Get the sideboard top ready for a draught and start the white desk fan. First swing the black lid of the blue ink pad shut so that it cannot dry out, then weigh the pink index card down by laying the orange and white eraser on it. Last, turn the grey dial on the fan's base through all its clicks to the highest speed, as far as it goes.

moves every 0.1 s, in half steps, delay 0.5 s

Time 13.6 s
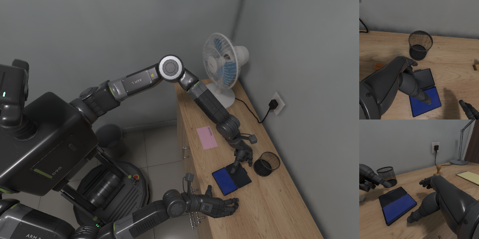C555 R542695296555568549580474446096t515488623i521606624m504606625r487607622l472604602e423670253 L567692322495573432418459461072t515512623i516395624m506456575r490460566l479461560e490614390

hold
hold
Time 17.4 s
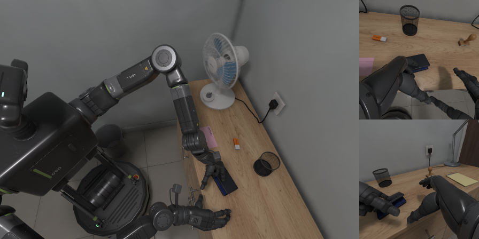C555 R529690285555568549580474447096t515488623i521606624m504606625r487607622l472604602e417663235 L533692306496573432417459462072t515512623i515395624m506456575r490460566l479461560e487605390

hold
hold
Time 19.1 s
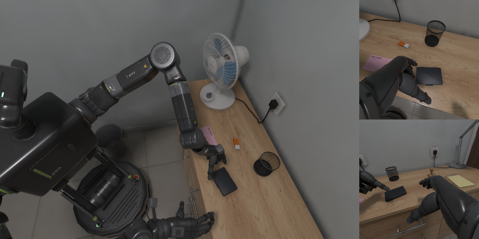C555 R514685280545568557589474461096t515488623i521606624m504606625r487607622l472604602e405656217 L539689319518580443432468434072t515512623i515394624m506456575r490460566l479461560e486604392

L537502564515462495500
L537508564517462494500
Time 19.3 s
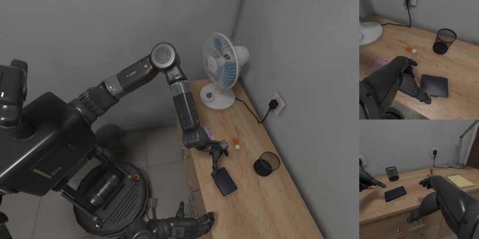C555 R514685280545568557589474461096t515488623i521606624m504606625r487607622l472604602e405656217 L545688328529583452443474422072t515512623i515394623m506456575r490460566l479461560e486605394

L538512561517462494500
L535518558515464495500
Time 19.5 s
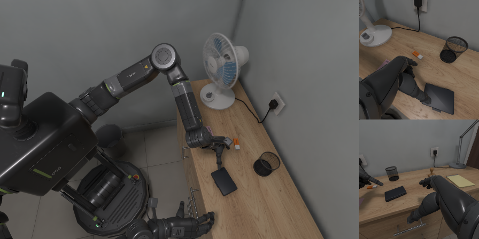C555 R514685280545568557589474461096t515488623i521606624m504606625r487607622l472604602e405656218 L548688335535585460453479414072t515512623i515394623m506456575r490460566l479461560e486605393

L528522543513470495500e518536471
L519524531509476496500e518544482
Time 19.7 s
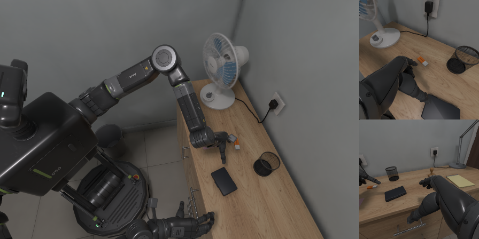C555 R514685280545568557589474461096t515488623i521606624m504606625r487607622l472604602e405656217 L553688342541586470465485408072t515512623i515394623m506456575r490460566l479461560e487605391

L512516516505484497500
L504506507
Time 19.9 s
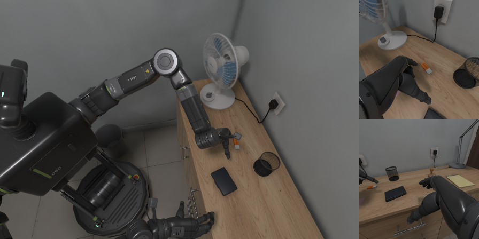C555 R514685280545568557589474461096t515488623i521606624m504606625r487607622l472604602e405656217 L557689349546587481477491403072t515512623i515394623m506456575r490460566l479461560e488606388

hold
hold
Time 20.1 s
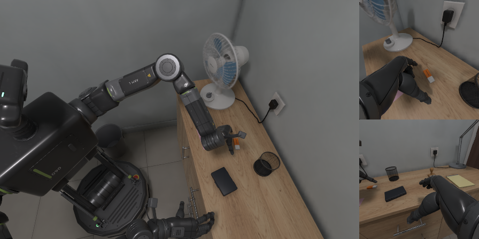C555 R514685280545568557589474461096t515488623i521606624m504606625r487607622l472604602e405656217 L561691355549587491490496401072t515512623i515394623m506456575r490460566l479461560e490608384

hold
hold
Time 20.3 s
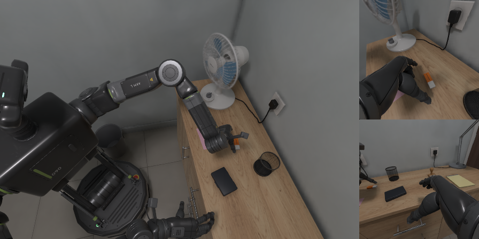C555 R514685280545568557589474461096t515488623i521606624m504606625r487607622l472604602e405656217 L563694358550586498497499400072t515512623i515394623m506456575r490460566l479461560e492613383

hold
L512510499
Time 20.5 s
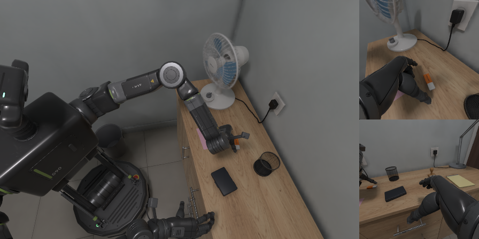C555 R514685280545568557589474461096t515488623i521606624m504606625r487607622l472604602e405656217 L563695359551586499499500400072t515512623i515394623m506456575r490460566l479461560e492614382

L526526498t500498501i500508502
L531538499502498500500t500492501i500514502
L526540498t500488501i500517501
L514532499t500486501i500512500
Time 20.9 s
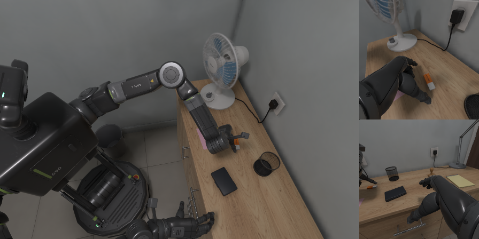C555 R514685280545568557589474461096t515488623i521606624m504606625r487607622l472604602e405656217 L563695359551586499499500400072t515512623i515394623m506456575r490460566l479461560e492614382

L504522501i500511500
L498508500i500506500
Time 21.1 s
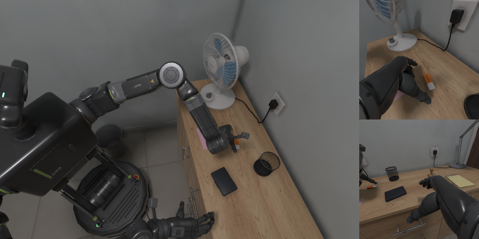C555 R514684280545568557589474461096t515488623i521606624m504606625r487607622l472604602e405656217 L564696359551586499499500400072t515512623i515394623m506456575r490460566l479461560e492615381

Lt500498498i500505500
Lt500493499i500504500
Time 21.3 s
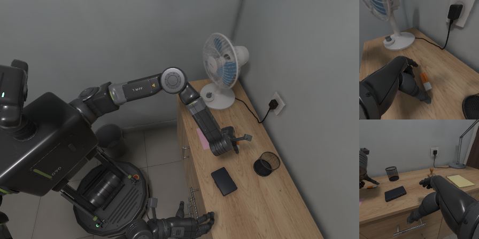C555 R514685280545568557589474461096t515488623i521606624m504606625r487607622l472604602e405656217 L568700359551586500499500400067t515510623i515401625m506456575r490460566l479461560e494619378

Li500501500
L498498500t500497500i501506500m500500499r500500499l500500499
